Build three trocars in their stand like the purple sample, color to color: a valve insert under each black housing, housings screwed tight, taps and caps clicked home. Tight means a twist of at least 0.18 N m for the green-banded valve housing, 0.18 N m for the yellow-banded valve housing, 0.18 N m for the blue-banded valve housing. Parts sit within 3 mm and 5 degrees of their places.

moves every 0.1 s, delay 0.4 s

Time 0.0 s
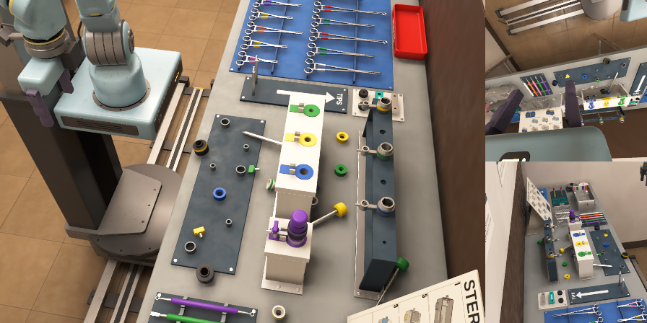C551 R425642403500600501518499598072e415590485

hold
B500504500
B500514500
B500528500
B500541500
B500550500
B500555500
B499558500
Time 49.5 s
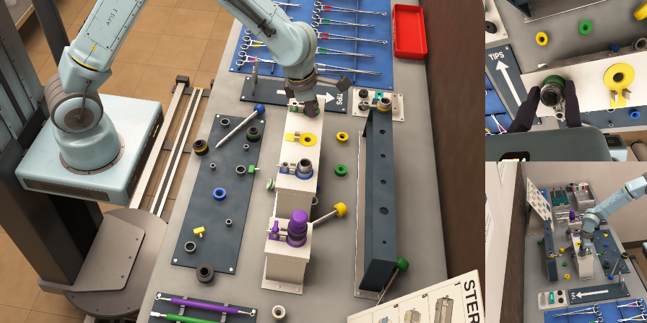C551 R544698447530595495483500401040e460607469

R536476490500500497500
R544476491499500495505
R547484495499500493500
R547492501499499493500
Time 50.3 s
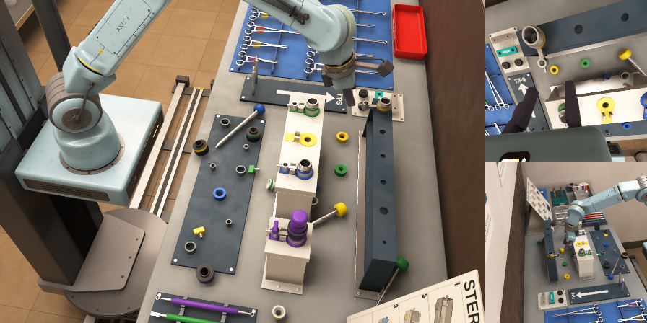C551 R567685442538592494482501402045e471615466

R503502500
hold
R500501500
hold
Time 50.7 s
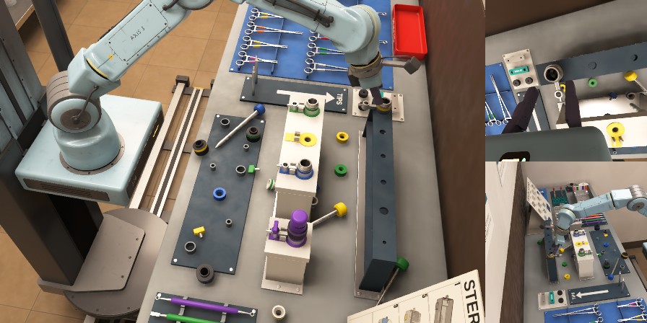C551 R580685444543590493483500401045e480624466

hold
hold
R502505499
R505510499
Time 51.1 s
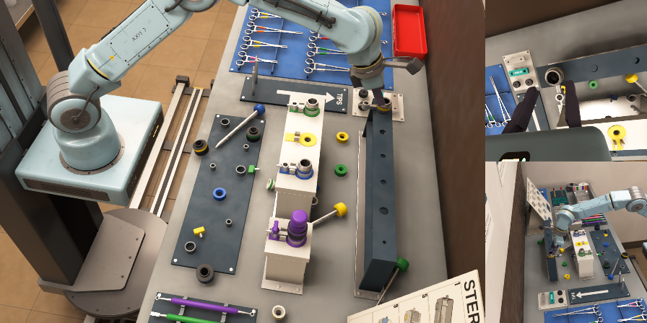C551 R581686444543590493483500401045e481625466

R506513499
R506512499
R506512499
R505511500
R503507502
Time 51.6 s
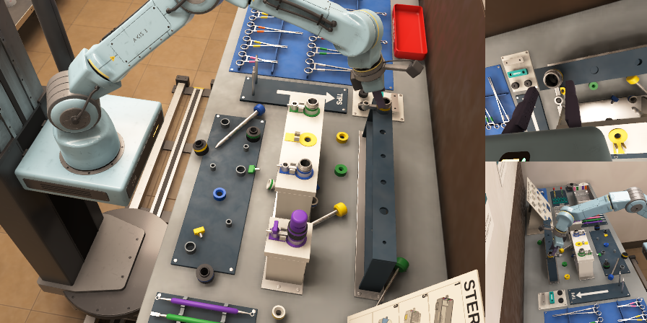C551 R582688443543590493483500401045e482626466

R503504503
R502502503
hold
hold
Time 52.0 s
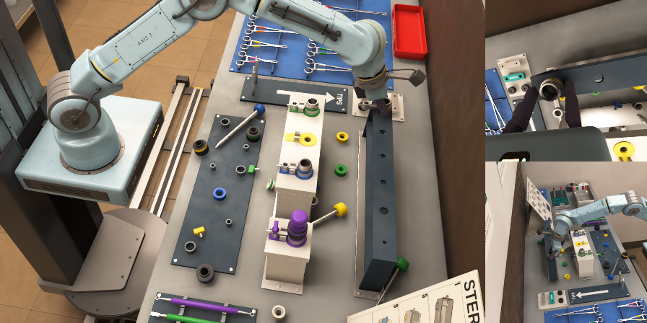C551 R585694443543590493483500401045e485630466

R500500500500501500460
R500500500500501500460
R500500500500500500460
R500500500500500500465
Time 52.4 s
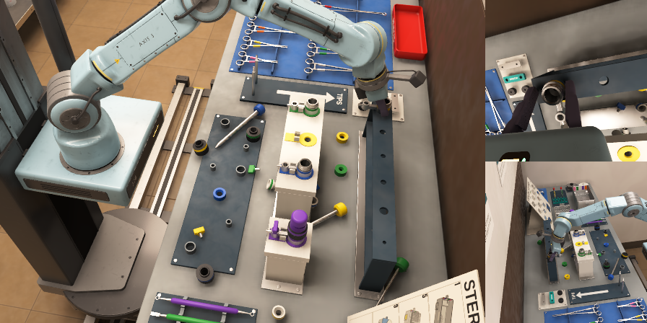C551 R585695444543590493483500401045e485631466

R500500500
hold
hold
hold
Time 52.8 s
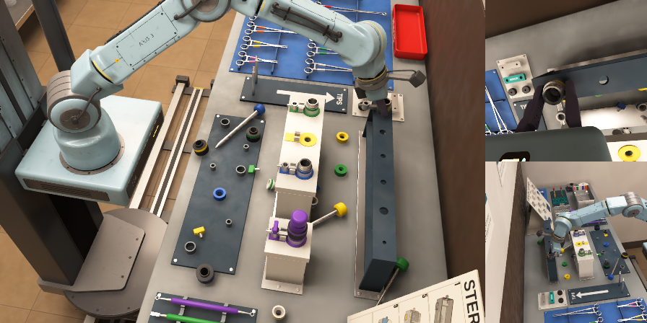C551 R585695444543590492482500402032e485631466

R500496500
R500490500
R500479500
R500471500
R500464500
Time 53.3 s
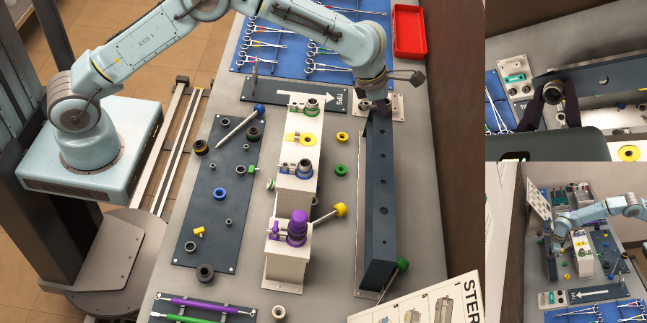C551 R585695444543590492482500402031e485631466

R500460500501499500500
R500461500
R499466498500500500500
R494475497
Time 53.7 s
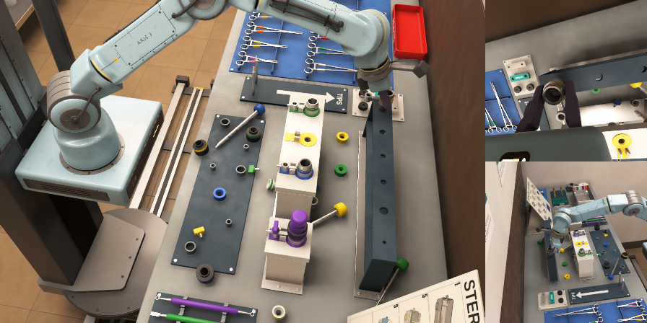C551 R586687444543590492482500402031e484629466

R487481495
R478486491
R469489487e471469498
R460493483
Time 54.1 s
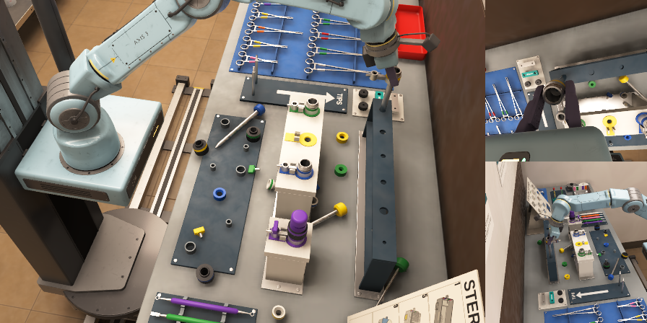C551 R585670444543590493483501401031e483627463

R455496481
R453501480
R453504479500500501500
R455508481
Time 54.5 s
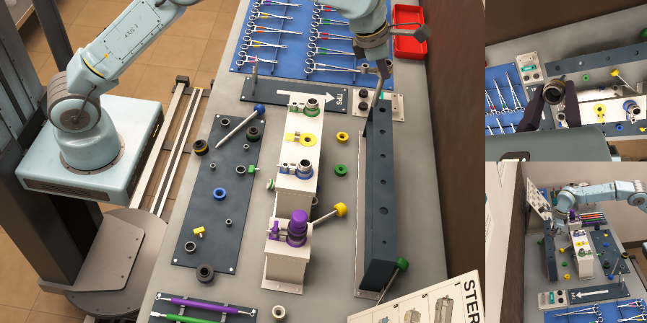C551 R577664440543590493483500401031e474617462

R458513483
R466516486
R477518490
R488514495500500500500
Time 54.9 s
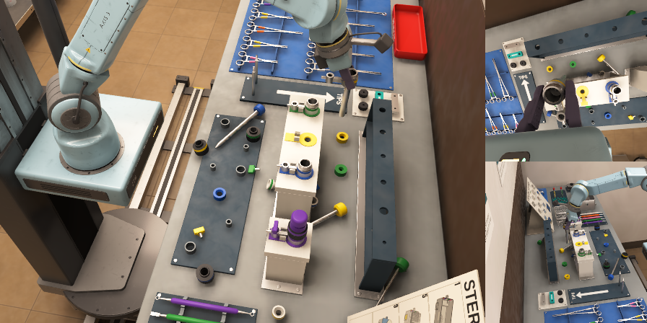C551 R556663431543590493483500401031e457604460

R495507498
R499503500
R501502500
hold
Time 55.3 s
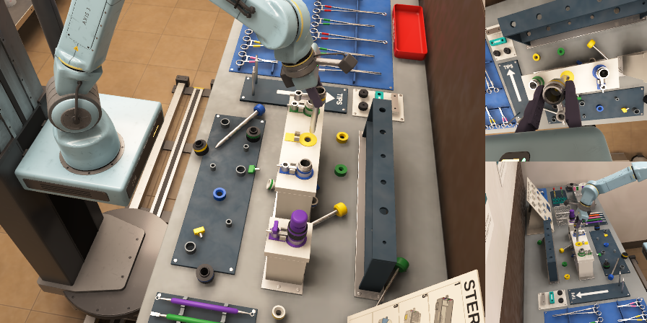C551 R542670425543590493483500401031e447598457

hold
hold
hold
R500502501
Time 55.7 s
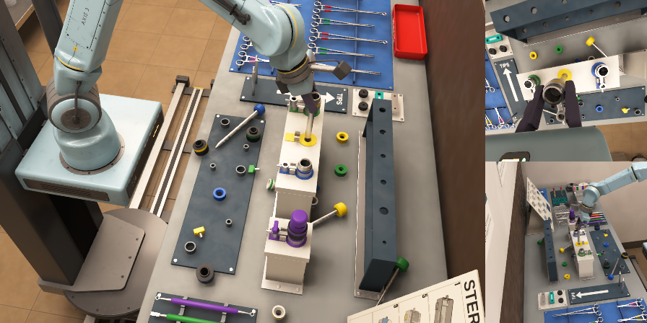C551 R540672424543590493483500401031e446598457

R500504501
R500505500500501500500
R500505500
R500505500
R500505500
R500505500
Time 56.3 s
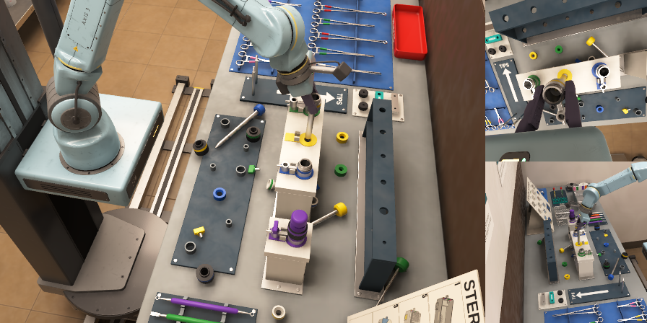C551 R540673425543590493483500401031e447598457

R500505500
R500504500
hold
hold
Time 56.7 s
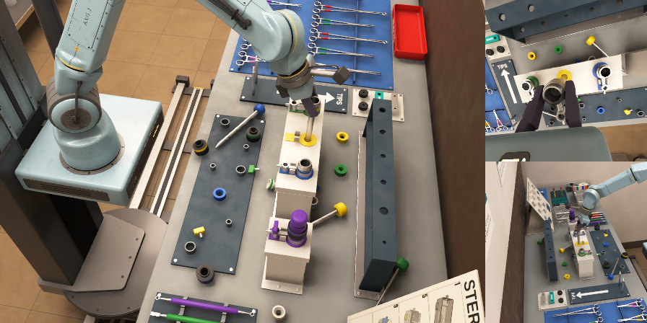C551 R541675424543590492483500402031e448598457

R499510500
R500522500
R500537500
R500545500
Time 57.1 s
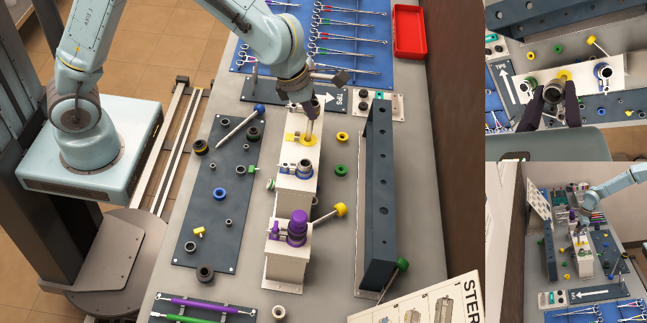C551 R541677424543590492483500402031e448598457

R500537500
R500522500
R499509500
R500503500
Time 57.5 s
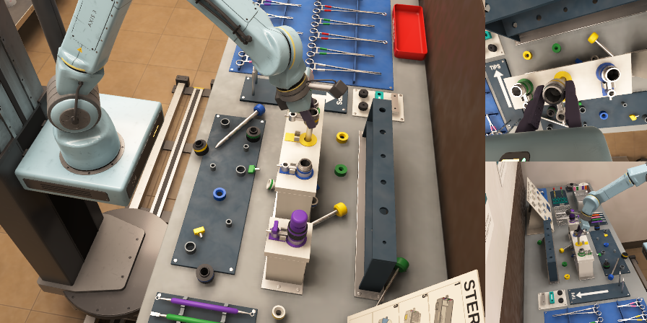C551 R540686424543590493483500402031e452600457

R500501500
hold
hold
R500500500500500500510
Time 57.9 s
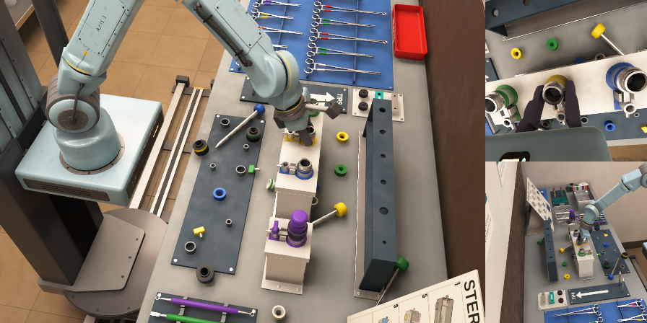C551 R540698424543590493482500402031e457603455

R500500500500500500509
hold
hold
R500500499
R499500498
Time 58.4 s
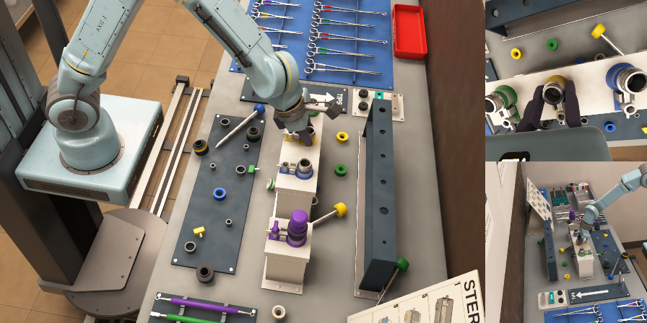C551 R540698424543590493482500402034e457603455

R499500498
R500500499
hold
hold
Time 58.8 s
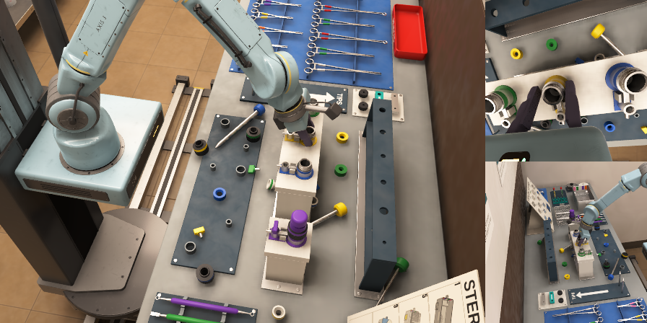C551 R540698424543590493482500402040e457603455

hold
R498494500
R495488500499499500500
R493484500497494502500
R494484499495488505500
R497483497493480508500
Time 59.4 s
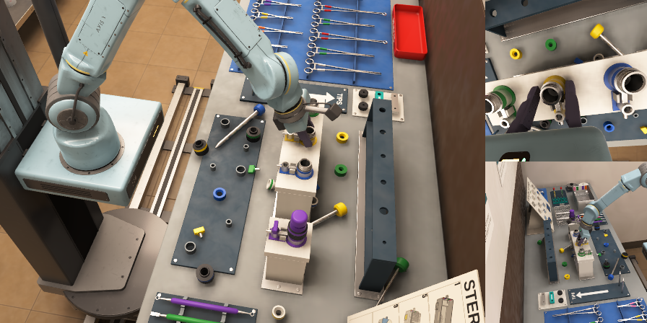C551 R540698424543590493482500402040e457603454

R498483495491473510500
R502485492490467512500
R505487491490463513500
R508490489491461513500
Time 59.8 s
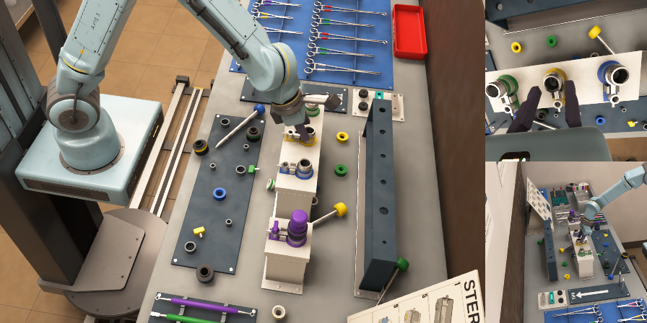C551 R538692423541591493492496400040e453601455

R509493488492461513500
R510497488494460512500
R511500489497460512500
R510501489498460511500
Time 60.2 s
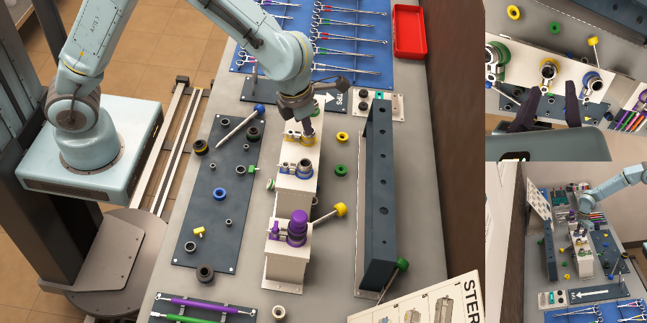C551 R538685421527596496541485410040e455602451

R510503490500460510503
R510504491502460510500
R511507491503459510500
R509509492505460509500
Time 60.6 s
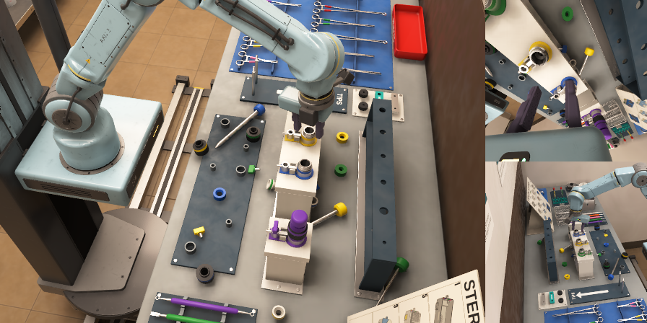C551 R543683415510599499587491452040e464607443

R508510492507460509500
R507513492509459509500
R506516494510459508500
R503517496511461506500
